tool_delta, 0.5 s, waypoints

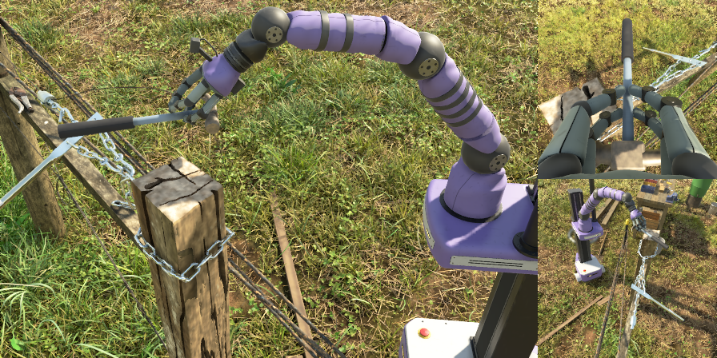R -190 569 967, -75 65 -12, -16 0 99, 3, tips 18 -10 146, 18 10 147, -18 13 143, -18 -13 143. Camera 1917, -1 61 79, 100 1 0

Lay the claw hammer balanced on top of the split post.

R493391544516500487501t500500500i500500500m500484493r500516492
